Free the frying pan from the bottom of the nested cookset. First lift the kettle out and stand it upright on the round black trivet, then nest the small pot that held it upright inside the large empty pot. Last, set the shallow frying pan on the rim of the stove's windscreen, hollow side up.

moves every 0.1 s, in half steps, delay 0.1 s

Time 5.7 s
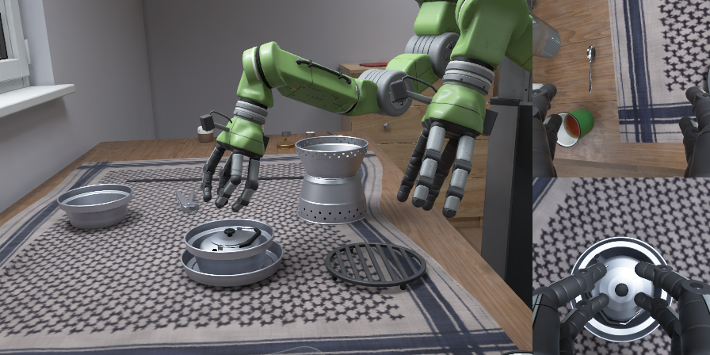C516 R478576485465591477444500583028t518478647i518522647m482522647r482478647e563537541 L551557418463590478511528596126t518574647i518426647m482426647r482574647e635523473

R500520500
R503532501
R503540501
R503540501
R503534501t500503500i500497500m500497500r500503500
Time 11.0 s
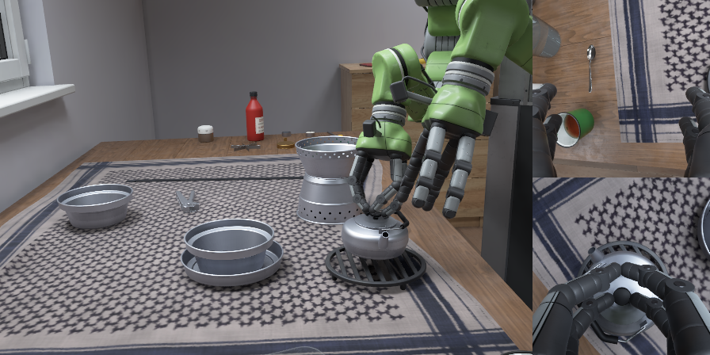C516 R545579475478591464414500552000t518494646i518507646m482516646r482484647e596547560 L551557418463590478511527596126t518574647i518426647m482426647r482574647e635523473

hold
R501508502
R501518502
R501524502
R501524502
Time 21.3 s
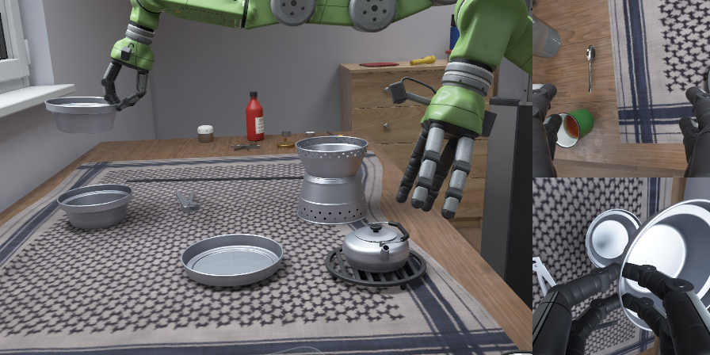C516 R415540561461592499408461497000t519494645i518506646m482506645r482494645e517489564 L550558418463590478511528596126t518574647i518426647m482426647r482574647e635523473

R504538500e497552499 L504538500e496540497
R504548500e499552498 L504550500e496548497
R504546500e499546498 L502550499e496546497
R505546502e499544498 L503546501e496546497
R504542500e499544498 L504542500e496544497
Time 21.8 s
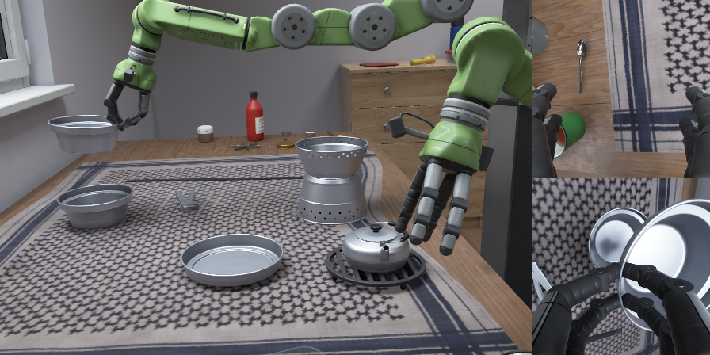C516 R415552561461592499408461497000t519494645i518506646m482506645r482494645e517501564 L550570418464591478511527596126t518574647i518426647m482426647r482574647e635534473

R504538500e499542498 L504542500e496544497
R504538500e499542498 L503542501e496544497
R504542500e499544498 L503544501e496544497
R504542500e499544498 L503544501e496544497
R504538500e499542498 L503542501e496544497
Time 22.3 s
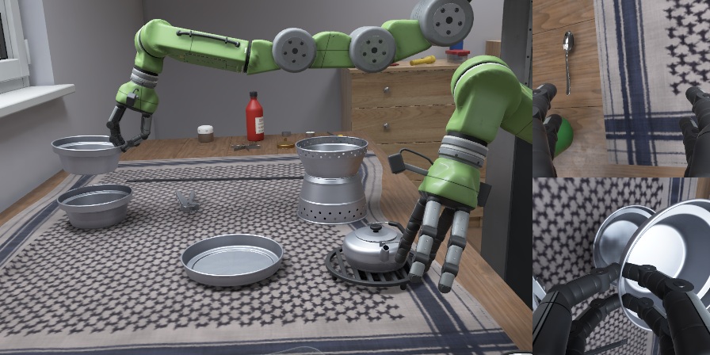C516 R415565561461592499408461497000t519494645i518506646m482506645r482494645e517514564 L551583418464590478511527596126t518574647i518426647m482426647r482574647e635546473

R504534500e499540498 L503536501e496542497
R505526502t499521487e499534498 L504528500e495536496
R505512502 L503514498e495522496
Le496506497
hold
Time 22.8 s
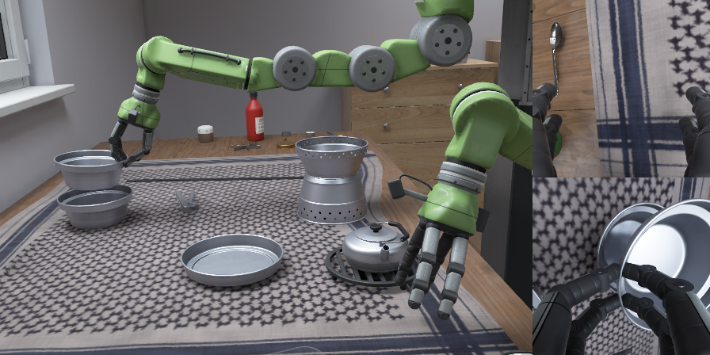C516 R415573561461592499408461497000t518494645i518506645m482506645r482494645e517524564 L550590418463590478511528596126t518574647i518426647m482426647r482574647e635556473

hold
hold
hold
R506506499 L503500501
R506518499
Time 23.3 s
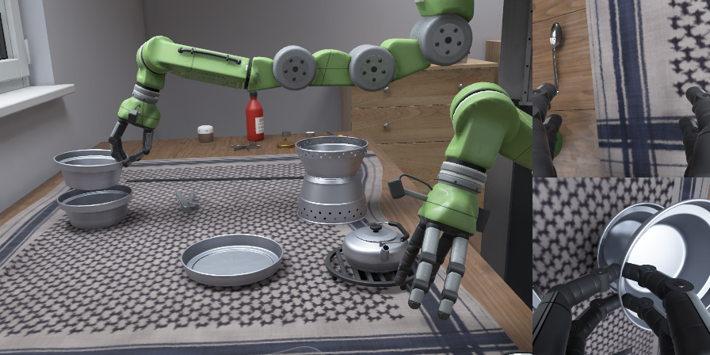C516 R415573561461592499408461497000t518494645i518506645m482506645r482494645e517524564 L551590418463590478511528596126t518574647i518426647m482426647r482574647e635556473

R506532499
R506540499502500499500
R503544498
R504540500
R506532499
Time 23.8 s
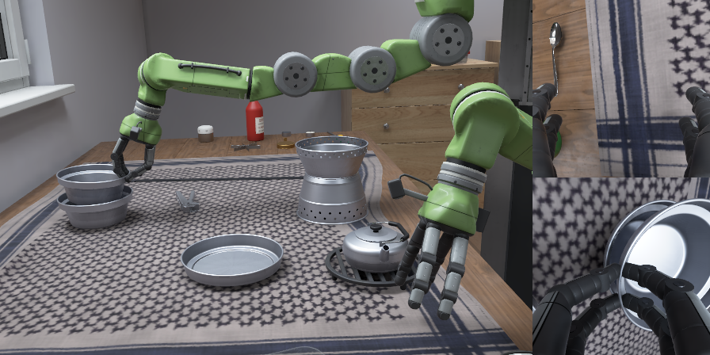C516 R416583561462593499408462497000t518494645i518506645m482506645r482494645e517527563 L551590418463590478511528596126t518574647i518426647m482426647r482574647e635556473

R504520500
R504508500
R505504502500500500500t500516491i500472482m500474484r500526484
Rt500506498i500490496m500490496r500510496
Rt500499500i500501500m500501500r500499500
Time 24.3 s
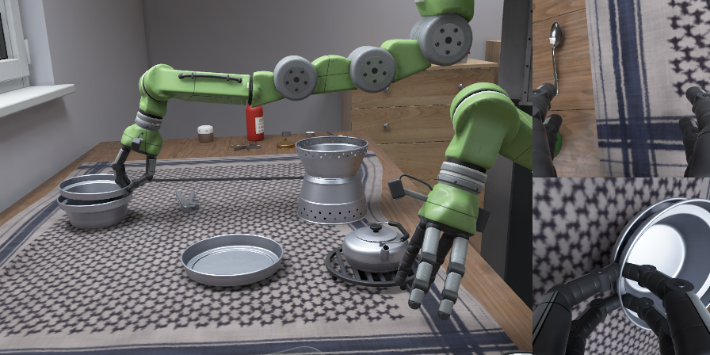C516 R416588561462593499407462497000t518494645i518506646m482507646r482494645e517529563 L551590418463590478511528596126t518574647i518426647m482426647r482574647e635556473

R506498499t500499500i500501500r500499500
Rt500499499i500501499m500501499r500498499
Rt500498500i500501499m500501499r500498500
Rt500494500i500505499m500504499r500494500
Rt500493501i500506500m500506500r500493501
